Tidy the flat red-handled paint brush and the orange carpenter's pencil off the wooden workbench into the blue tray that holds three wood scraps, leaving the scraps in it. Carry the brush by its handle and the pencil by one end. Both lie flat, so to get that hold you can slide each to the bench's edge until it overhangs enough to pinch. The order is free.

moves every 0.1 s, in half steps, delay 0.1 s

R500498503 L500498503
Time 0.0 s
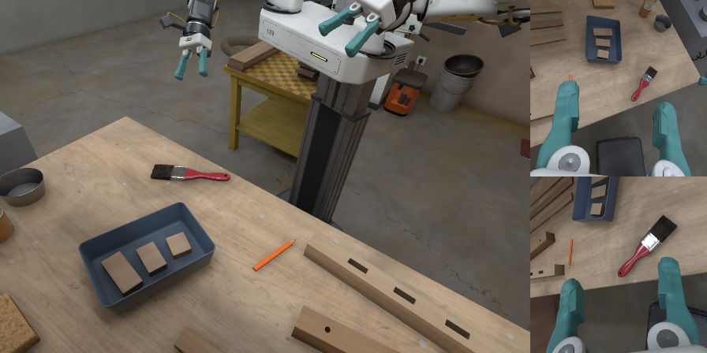C542 R464598444494567426420540544072e492493508 L537551395429564471458495591072e643534443

R500504503 L500504503
R500518503e499518499 L500518503e500518500
R500536503e499536499 L500534503e500536500
R500550503e497548497 L500548503e501548501
R500550503e496548496 L500548503e501546501
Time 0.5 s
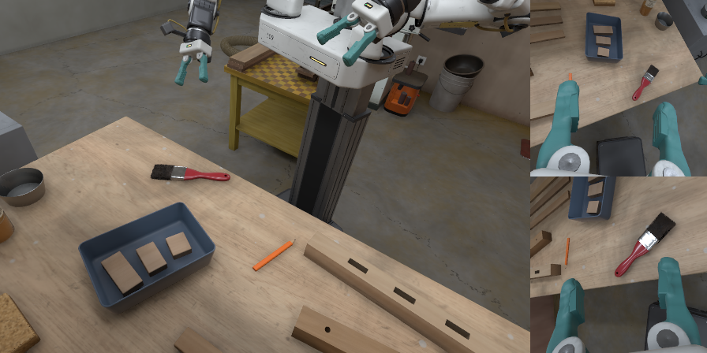C542 R464602444494568427420540544072e491497507 L537555395429564471458495591072e644537443

R501544501e499546499 L500546503e501544501
R500540503e501544501 L500542503e500542500
R500538503e503542503 L500538503e500542500
R500528503e507534507 L500526503e499538499
L500510503
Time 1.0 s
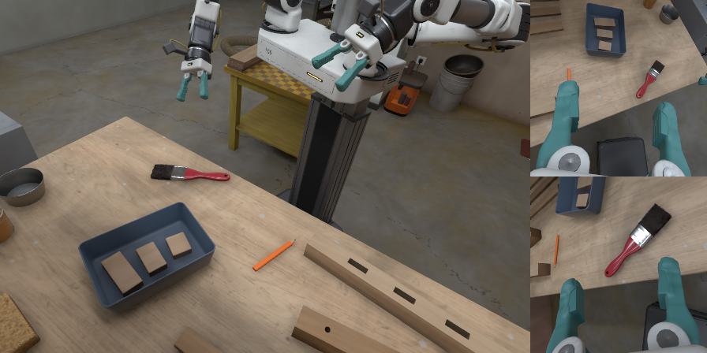C542 R464615444494568427420540544072e491508507 L537568395429564471458495591072e644549443

hold
hold
hold
hold
L493508502500502500500e495512485
L482520499499504499500e492520468
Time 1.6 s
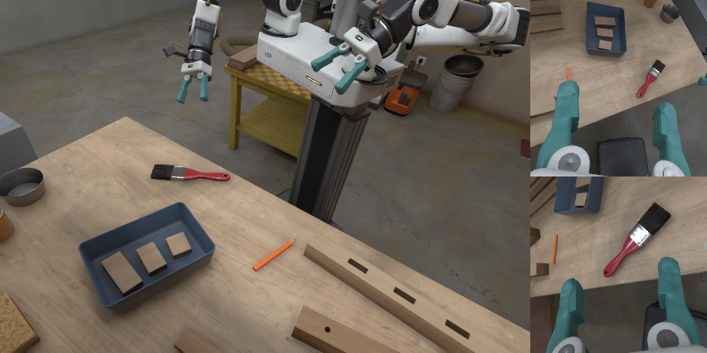C542 R464615444494568427420540544072e492510508 L537568395429564471458495591072e643551443

L466538495500506497500e480506454
L452552493500508494500e473486447
L439566495500510494500
L429576499498512493500
L427584505498512493500
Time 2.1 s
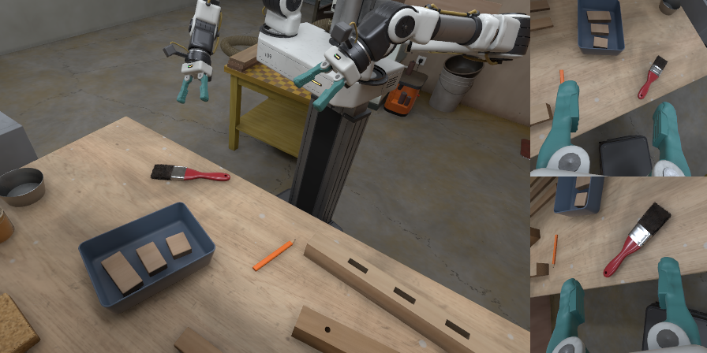C542 R464616444493568427420540544072e492510508 L529577394429566475463496593072e638551431

L428586515498514493500e433472428
L433584522500514492500e427478431
L434584529500514492500
L434584534498514493500
L436584541498514493478
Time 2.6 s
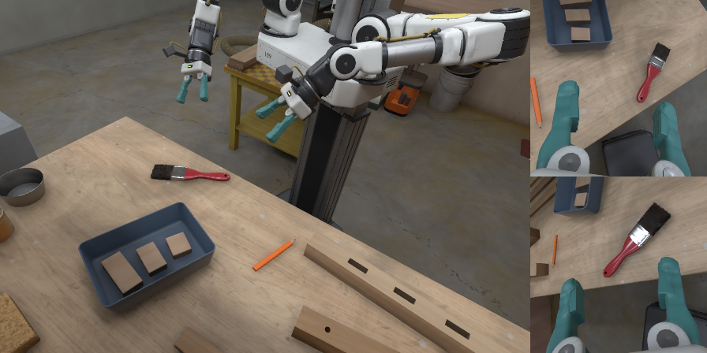C542 R464616444493568427420540544072e492510508 L509601397432571484475498597072e621546413

L438584546500514492500e419550443
L442582547500514492500e418560453
L443584548500514492500e418564461
L443586548498514493500e420562468
L446588545498514493500e420564477
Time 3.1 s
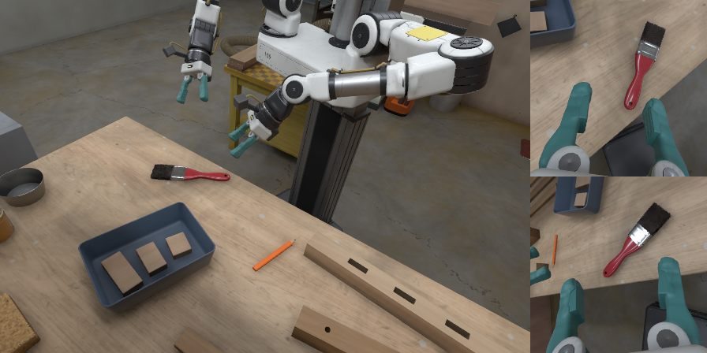C542 R464616444493568427420540544072e492510508 L493623407435576492488500599050e600559399

L452590542500514494500e423562488
L464586535500512494500e438560496
L472572526500510494500
L484556517
L489538512500504497500
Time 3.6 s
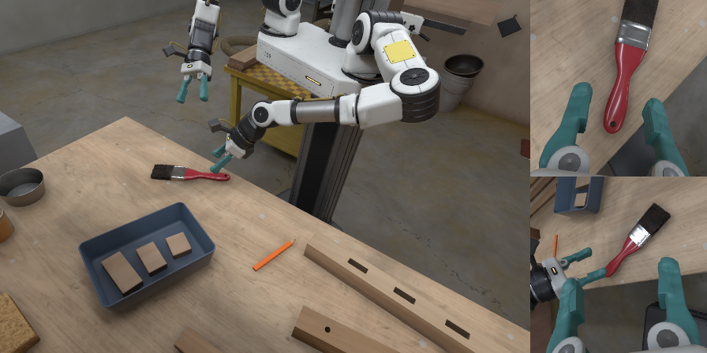C542 R464616444493568427420540544072e492510508 L482645416439579499499500600050e583573396

L497518506
hold
hold
hold
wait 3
L501496501
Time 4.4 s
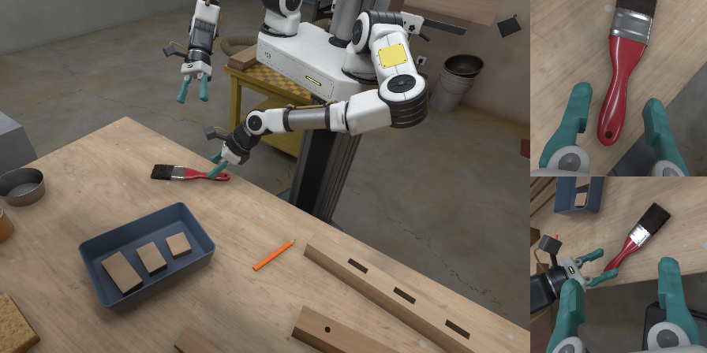C542 R464616444494568427420540544072e492510508 L480651418440580501501500600050e580576396

hold
hold
hold
L499506504
L496514504
L494524503500500503500
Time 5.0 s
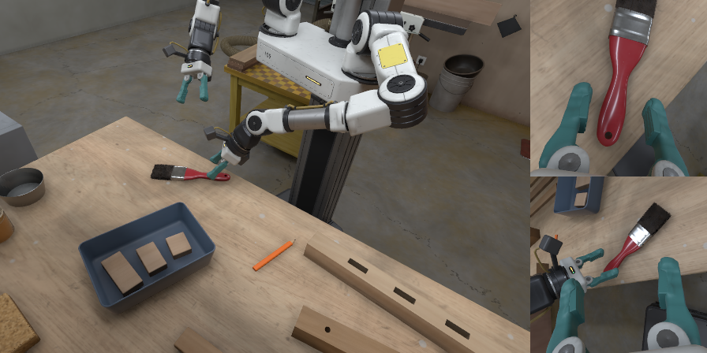C542 R464616444494568427420540544072e492510508 L480651418440580501501500600050e579576397

L494528503
L497526503
L500518503
L501510501
hold
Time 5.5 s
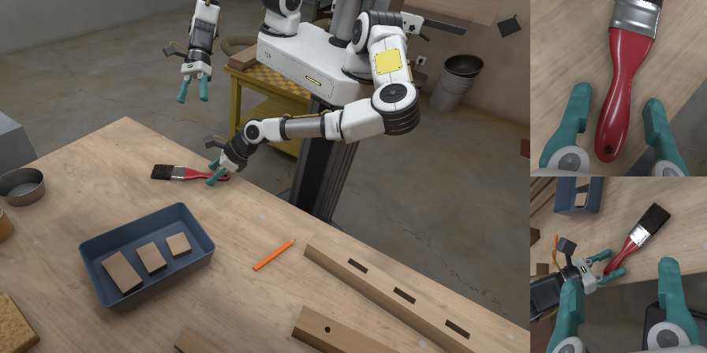C542 R464616444494568427420540544072e492510508 L479657418439579501501500600050e578581398

hold
L500498503500500500460
L500498503500500500460
L501498501500500500460
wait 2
L502498504500500500464
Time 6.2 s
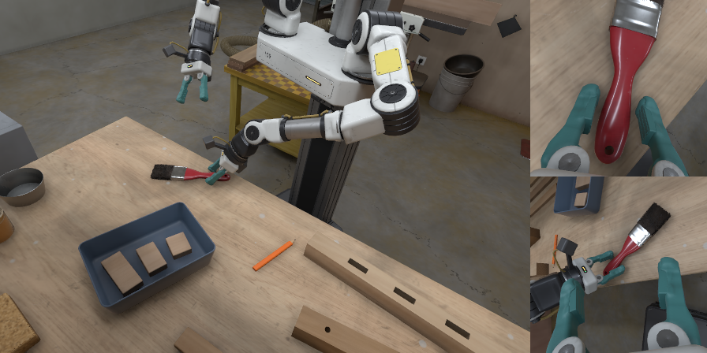C542 R464616444494568427420540544072e492510508 L479658418439579501501500600026e578581398

hold
hold
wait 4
L500486500
L500472497
L500454483500498500500
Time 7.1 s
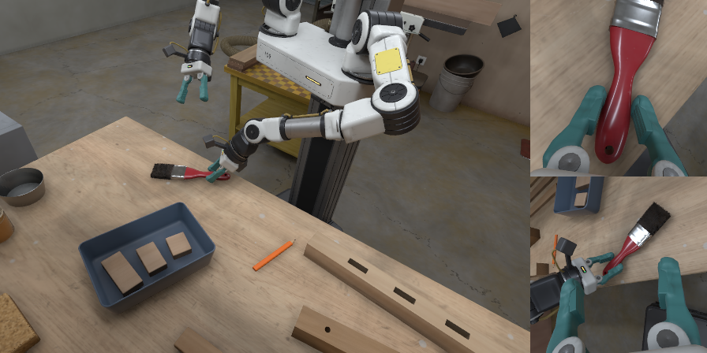C542 R464616444494568427420540544072e492510508 L479656418439579501501500600025e578581397

L496440466e505448491
L494430445500496500500e504438493
L492428429499496499500e503430494
Re499498499 L490440414499494499500e497438500
L489458401500494500500e493458502
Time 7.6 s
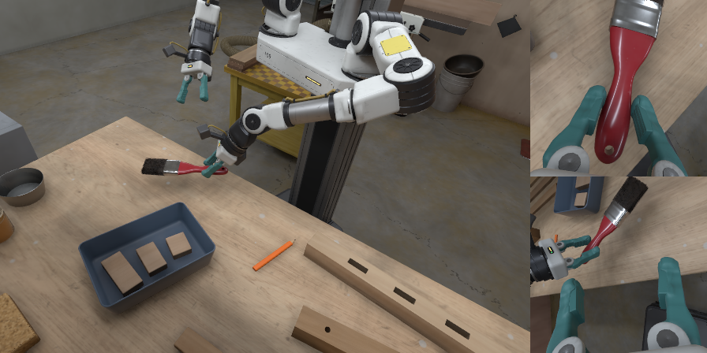C542 R464615444494568427420540544072e492510508 L478641405440580499498500600025e579568396

L489478396500492500500e492494500
L488488393500492500500
L490498391499492499500
L491504393499492499500
L490504391499492499500
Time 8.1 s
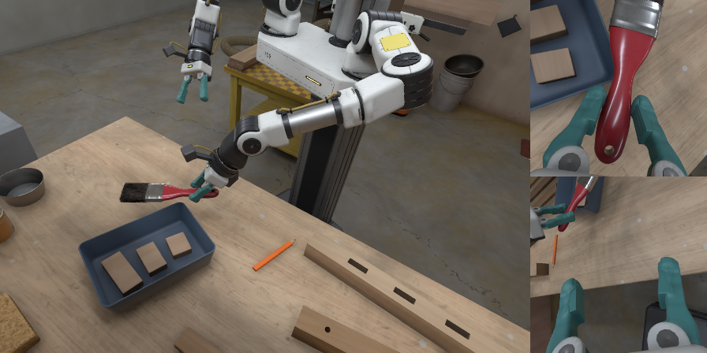C542 R464616444493568427420540544072e492510508 L474637378442581496492500600025e577565396

L489504396499492499500
L492504404499494499500
L493502420500494500500
L497502442500494500500
L498502465
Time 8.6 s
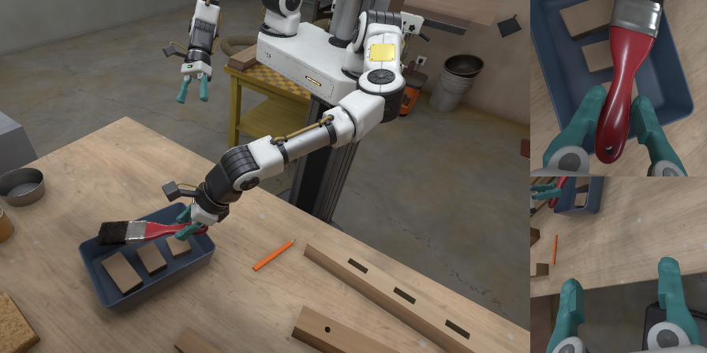C542 R464616444493568427420540544072e492510508 L472638353443582493487499599025e567575398

L500502486
hold
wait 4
L502496504
hold
L502496504
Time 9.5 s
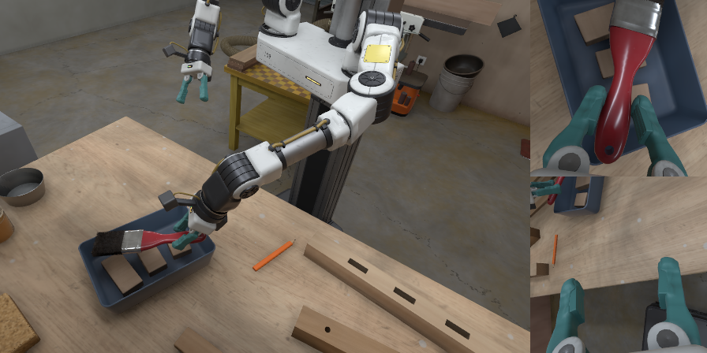C542 R464616444494568427420540544072e492510508 L471639350443582492486500599025e563577399

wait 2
L501508501
L501522501
L501538501
L501546499
L503542500
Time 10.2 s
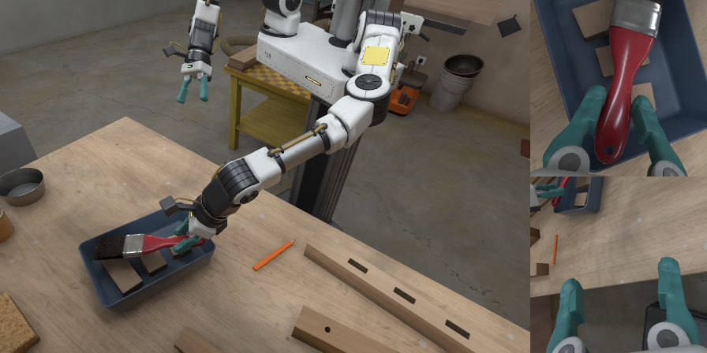C542 R464616444494568427420540544072e492510508 L471643350443582492486500599025e562580400

L503530503
L503514503
hold
hold
hold
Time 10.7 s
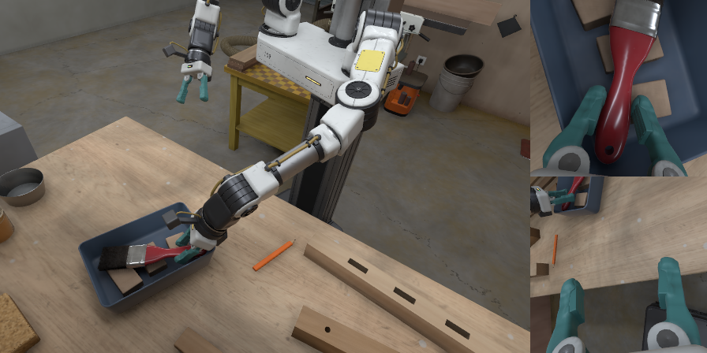C542 R464616444494568427420540544072e492510508 L472651350443582492486500599025e559584402

hold
hold
L501494501
hold
hold
hold
L502498504500500500515
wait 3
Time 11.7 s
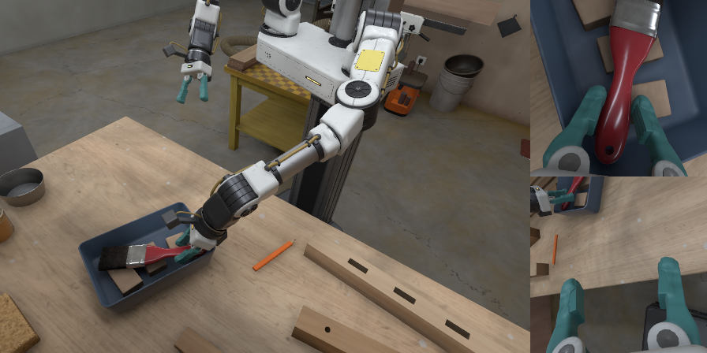C542 R464616444494568427420540544072e492510508 L472650349443582492486500599025e559584402

hold
hold
hold
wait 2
L500484503
L500468503
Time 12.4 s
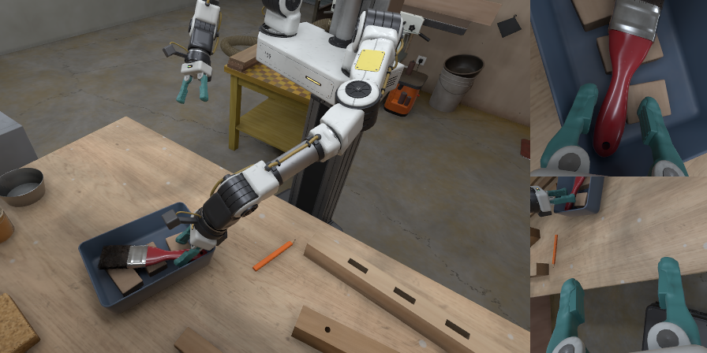C542 R464616444494568427420540544072e492510508 L472650349443582492486500599040e559584402

L506446503500498500500
L514430505500496500486
L541432512500490500500
L573446519500482497500
L600470525501474499500
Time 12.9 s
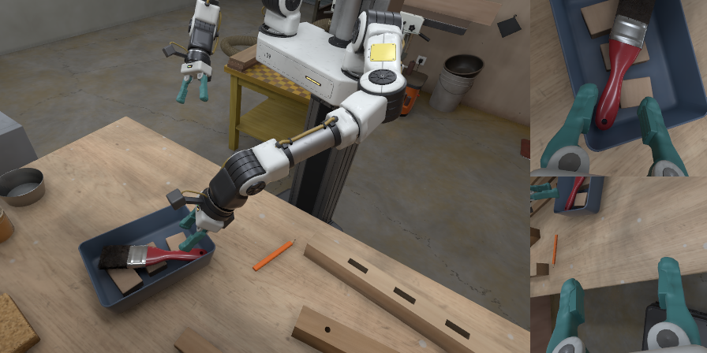C542 R464616444494568427420541544072e492510508 L477637351444582489481500598040e568575398

L610490529503472497500
L611502531503472497500
L610504529503472497500
L611508531503470497500e574450520
L611514531503470497500e570460525
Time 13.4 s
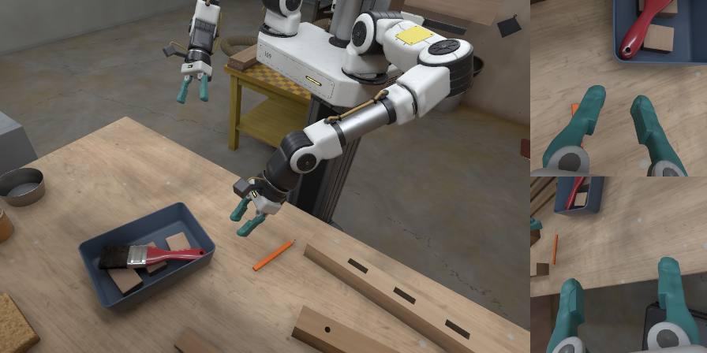C542 R464616444494568427420540544072e492510508 L501635356449583477460500591026e593558397

L607526529503470497500e567480525
L598538527501472496500e561506522
L578552522500476497500
L554560515501482499500
L531550510501488499500
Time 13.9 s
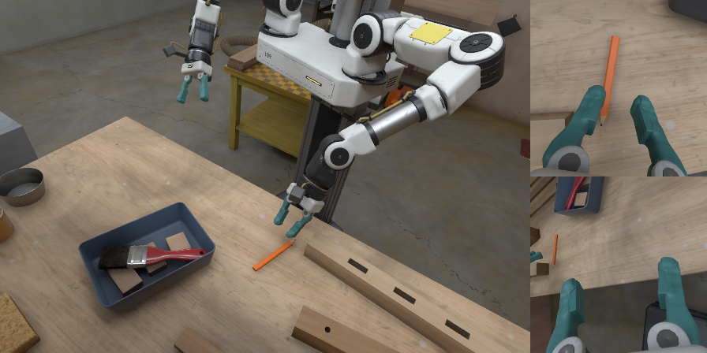C542 R464616444494568427420540544072e492510508 L528644363458584466437500578026e610556403

L519536507
L509516505
hold
hold
hold
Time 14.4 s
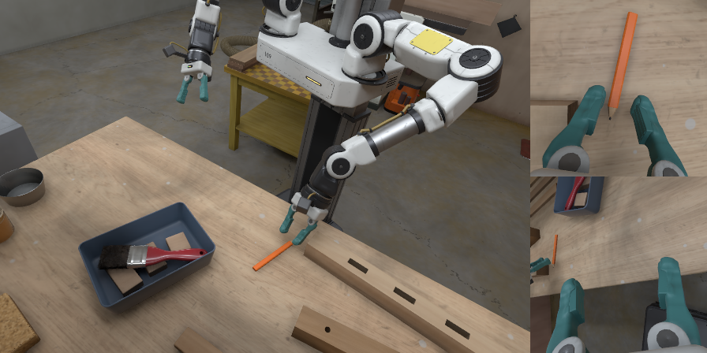C542 R464616444494568427420540544072e492510508 L531651364460585465434500575026e613562404

L499506499500498500500
L496516496
L494528497
L496534499
L497530500499498501500
L499522501
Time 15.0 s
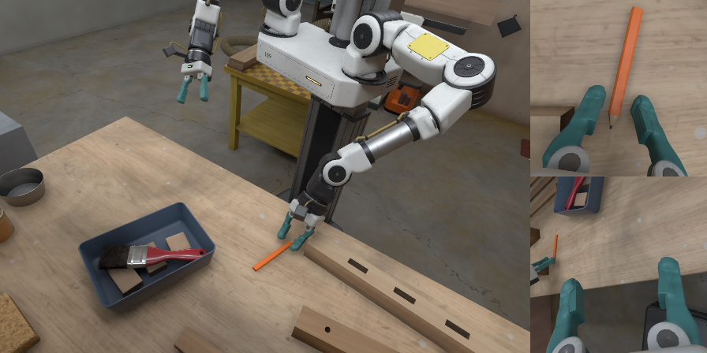C542 R464616444494568427420540544072e492510508 L530656363460585465434500575026e611567403

L500512503
L500512503501500499490
L500512503501500499490
L500512503501500499490
hold
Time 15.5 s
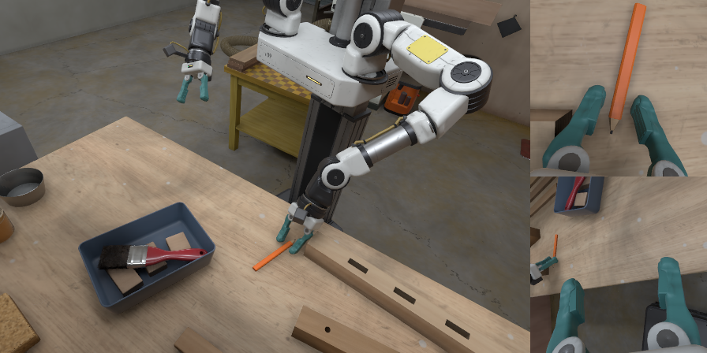C542 R464616444494567426420540544072e492510508 L530658363460584464433500575026e611569403

hold
L501512501501500499490
hold
hold
hold
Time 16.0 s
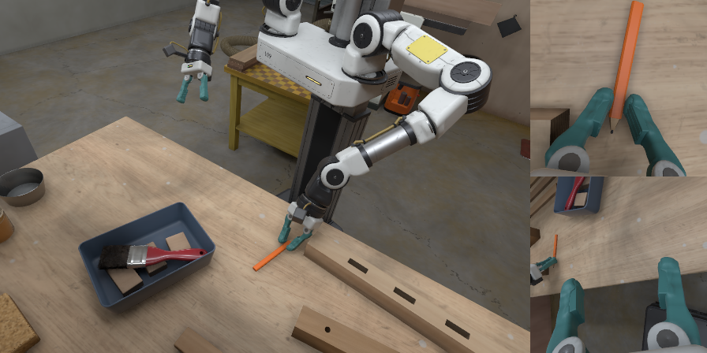C542 R464616444494567426420540544072e492510508 L530658363459584464434500575011e611569403

hold
L501498499
L499482499
L483456498500504500500
L465436502500510500500e479454491
L442424503499516501500
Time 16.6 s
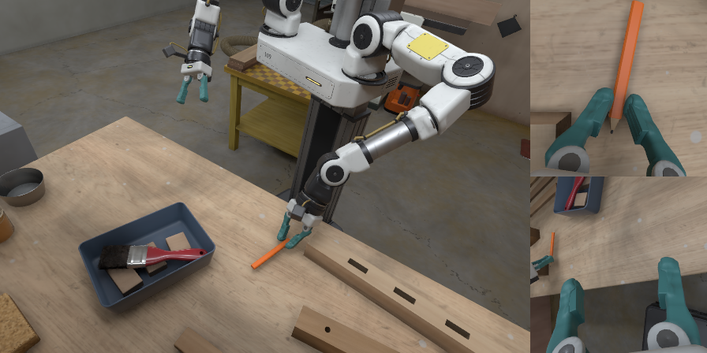C542 R464616444494568427420540544072e492510508 L528653362459584465435500576011e610566403

L425426501499520501500
L405442498500524500500
L392460497500526500500e419490478
L387480498499528501500
L388492499499530501500
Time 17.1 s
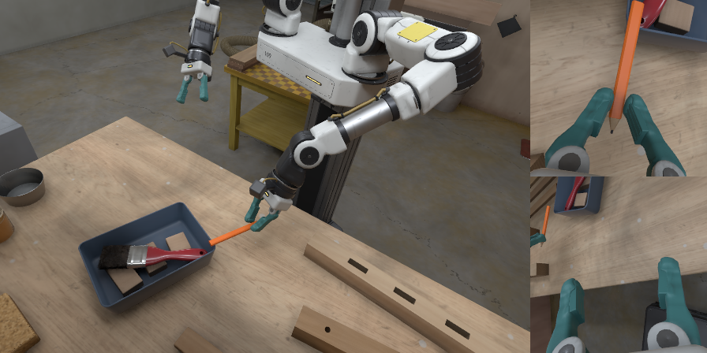C542 R464616444494568427420540544072e491510508 L506639362453584474451500587011e596555398

L387498498499530501500
L388500499499530501500
L400500499499526501500
L415502500499522501500
L439502500499516501500
